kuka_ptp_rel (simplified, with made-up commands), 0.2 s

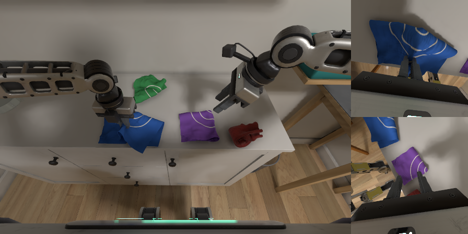R joints 92 57 -99 119 93 -58 -14, 406 -134 951, 12 41 -91, 96 -28 0, 40. L joints 83 47 -104 112 78 -74 64, 390 180 855, 0 0 -100, -6 -100 0, 8. Torso joints 423. Base. Head 0 54. Camera 113 0 1286, 58 0 -81, 0 -100 0

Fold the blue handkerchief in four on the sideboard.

L: PTP_REL {A1 1.38, A2 1.48, A3 1.04, A4 1.20, A5 1.49, A6 -1.55, A7 -0.51}
L: GRIP(4.4)
